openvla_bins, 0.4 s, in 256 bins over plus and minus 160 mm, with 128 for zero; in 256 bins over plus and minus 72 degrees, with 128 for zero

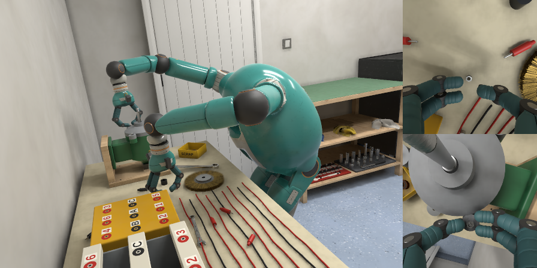R -297 -33 1229, 21 95 22, -81 29 -51, 13, tips 0 -16 130, 12 14 130, -12 15 131. L -110 194 956, 12 95 29, 76 -28 58, 18, tips 0 18 129, 12 -17 131, -12 -17 131. Base. Camera 1282, -12 -95 -29

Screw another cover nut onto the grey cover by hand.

129 127 132 110 43 108 27 128 128 128 128 128 128 128 128 128 128 128 128 128 128 128 36 128 128 128 128 128 128 128 128 128 128 128 128
